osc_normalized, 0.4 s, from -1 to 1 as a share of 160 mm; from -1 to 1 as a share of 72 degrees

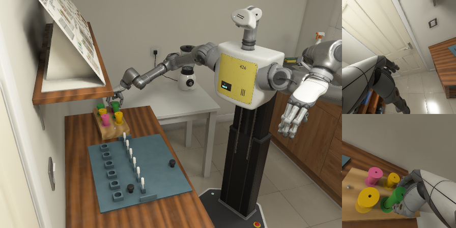R 413 -671 993, 1 1 -100, 70 -71 0, 33, tips 15 26 133, 26 75 135, 7 75 134, -11 47 60. L 509 483 1427, 0 0 -100, -100 0 0, 104, tips 9 10 133, 25 -112 135, 7 -113 135, -11 -113 131. Base. Camera 1328 794 1901, -60 -63 -49, -73 68 2

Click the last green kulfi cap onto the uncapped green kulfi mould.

[0.007, -0.003, 0.028, 0.000, 0.000, 0.000, 0.64, -0.008, -0.061, 0.022, 0.002, 0.036, 0.012, 0.001, 0.032, 0.009, 0.000, 0.000, 0.000, 0.004, 0.000, -0.002, 0.000, 0.000, 0.000, -1.00, 0.000, 0.000, 0.000, 0.000, 0.000, 0.000, 0.000, 0.000, 0.000, 0.000, 0.000, 0.000, 0.000, 0.000, 0.000]
